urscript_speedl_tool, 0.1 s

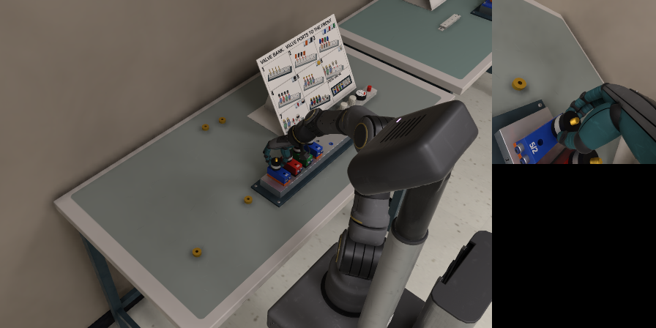R 93 1073 1059, -1 100 1, -93 -2 38, 23, tips 13 22 104, 20 58 105, 5 58 105. Base. Camera 1173, 0 71 70, 100 0 0

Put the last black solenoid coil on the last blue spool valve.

speedl(in_tool([0.000, 0.000, 0.000, 0.00, 0.00, 0.00]), a=5)
rq_move(230)
set_thumb([0.000, 0.000, 0.000])
set_index([0.000, 0.000, 0.000])
set_middle([0.000, 0.000, 0.000])
set_base([0.000, 0.000, 0.00])
